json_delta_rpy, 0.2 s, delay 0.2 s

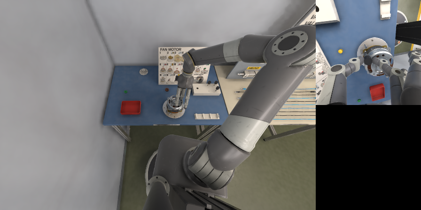R 507 106 140, -17 -1 -99, -99 -3 17, 21, tips 0 -24 176, 30 113 166, 0 20 177, -30 110 169. Base. Camera 3 171 873, 46 10 -88, 21 -98 0

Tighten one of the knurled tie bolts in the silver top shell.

{"arm": {"position": {"x": 0.4, "y": -0.5, "z": 0.0}, "rotation": {"roll": 0.4, "pitch": 0.1, "yaw": -23.2}, "grip": 0.04, "index": {"index_x": 0.0, "index_y": -3.9, "index_z": 2.0}}}
